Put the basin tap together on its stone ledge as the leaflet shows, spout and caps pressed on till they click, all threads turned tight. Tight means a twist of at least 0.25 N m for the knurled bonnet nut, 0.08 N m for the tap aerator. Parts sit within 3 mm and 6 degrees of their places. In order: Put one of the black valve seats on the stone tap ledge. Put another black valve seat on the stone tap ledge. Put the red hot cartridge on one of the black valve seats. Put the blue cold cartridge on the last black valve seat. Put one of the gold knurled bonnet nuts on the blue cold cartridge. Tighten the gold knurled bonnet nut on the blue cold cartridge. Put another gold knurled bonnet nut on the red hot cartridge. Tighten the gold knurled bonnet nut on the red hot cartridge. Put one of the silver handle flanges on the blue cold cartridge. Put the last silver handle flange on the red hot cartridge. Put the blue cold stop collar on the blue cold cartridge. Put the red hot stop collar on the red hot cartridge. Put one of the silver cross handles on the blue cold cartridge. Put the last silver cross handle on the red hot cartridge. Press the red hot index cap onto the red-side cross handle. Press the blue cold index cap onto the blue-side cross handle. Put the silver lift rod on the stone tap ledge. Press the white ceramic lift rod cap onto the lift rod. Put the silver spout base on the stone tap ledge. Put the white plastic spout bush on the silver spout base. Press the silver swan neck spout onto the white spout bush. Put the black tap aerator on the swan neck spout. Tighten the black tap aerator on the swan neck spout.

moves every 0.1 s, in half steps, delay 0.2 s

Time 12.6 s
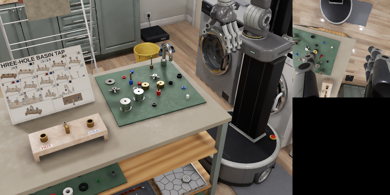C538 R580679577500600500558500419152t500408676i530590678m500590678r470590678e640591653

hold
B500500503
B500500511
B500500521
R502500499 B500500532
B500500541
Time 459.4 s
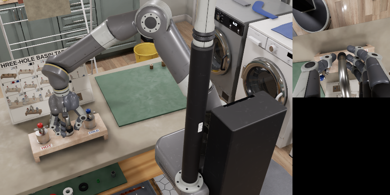C538 R418725485500600500400500493027t500474675i530524678m500525678r470524678e504607477

R502500504500468500500t500502499i500500499m500498498r500500499
R501500502500442500500t500505498i500499499m500497498r500499499
R500500500500418500500
R501500502500402500500t500505498i500497500m500495499r500497499
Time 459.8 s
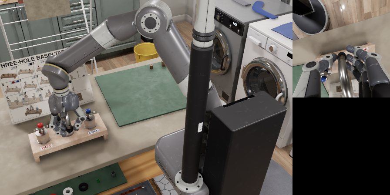C538 R418725485500600500403500475025t500476675i530522677m500524678r470522677e504608478

R501500502500398500500
R498500501500396500500m500494499
R498500501500396500500t500504499r500499500
R498498501500404500500t500503499m500496499
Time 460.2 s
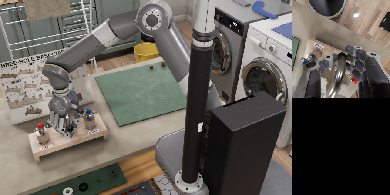C538 R418726486500600500449500414023t500478674i530520677m500524678r470519677e505609484

R498498501500440500500t500501500m500499500
R500500500500484500500t500499500i500501500m500501500r500501500
R502500499500534500500t500498500i500503500m500502500r500503500
R502500499500572500500
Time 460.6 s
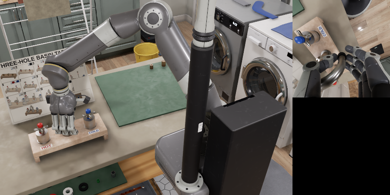C538 R418725486500600500492500400025t500477675i530520677m500525678r470519677e505610487

R501500497500594500500
R502500499500602500500m500499500
R502498499500602500500
R502498499500602500500t500499501i500501501m500497500r500501501
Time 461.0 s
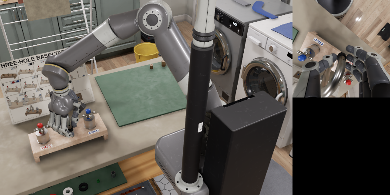C538 R418726486500600500432500426028t500475675i530522677m500526678r470522677e505608482

R501500497500598500500t500500501m500499500
R501500497500586500500t500503499i500499500m500497499r500500501
R502500499500550500500t500506498i500497499m500497498r500498499
R501500502500512500500t500506498
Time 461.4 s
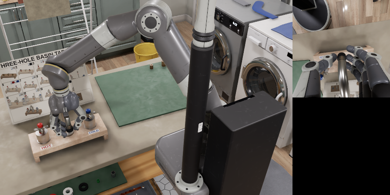C538 R418725485500600500400500491026t500475675i530523678m500525678r470523678e504607477

R502500504500476500500t500505499i500497499m500496499r500497499
R501498502500446500500m500495499
R499498503500422500500
R497500504500404500500i500499500m500494499
